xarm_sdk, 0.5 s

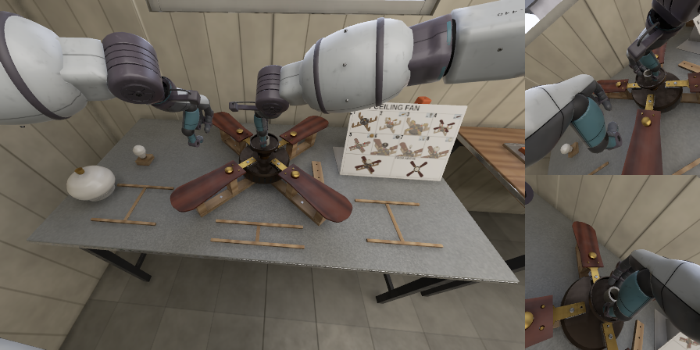R 769 103 198, 1 -1 -100, 98 20 0, 43, tips 22 26 153, 34 90 154, 9 90 154. L 639 262 275, 0 0 -100, -100 3 0, 16, tips 24 -32 133, 26 -83 135, 9 -54 93. Base. Camera 217 12 618, 66 11 -75, 16 -99 0
right.set_servo_cartesian([768.6, 103.0, 197.7, 179.8, 0.4, 101.6])
right.set_gripper_position(309)
right.move_thumb(21.6, 26.4, 153.2)
right.move_index(33.6, 89.7, 154.3)
right.move_middle(9.5, 90.3, 154.5)
left.set_servo_cartesian([639.5, 262.3, 274.9, -179.8, 0.1, -91.5])
left.set_gripper_position(114)
left.move_thumb(24.4, -32.5, 133.3)
left.move_index(26.1, -83.4, 134.9)
left.move_middle(8.9, -54.4, 92.8)
base.move(0.0, 0.0, 0.0)

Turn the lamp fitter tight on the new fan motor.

right.set_servo_cartesian([768.6, 99.7, 197.1, 179.8, -0.3, 139.2])
right.set_gripper_position(307)
right.move_thumb(22.0, 26.4, 153.2)
right.move_index(33.6, 89.6, 154.3)
right.move_middle(9.5, 90.0, 154.4)
left.set_servo_cartesian([639.6, 262.6, 274.5, -179.9, 0.2, -91.5])
left.set_gripper_position(113)
left.move_thumb(24.5, -32.3, 133.2)
left.move_index(25.8, -82.6, 135.0)
left.move_middle(8.9, -54.4, 92.9)
base.move(-0.1, -0.1, 0.0)
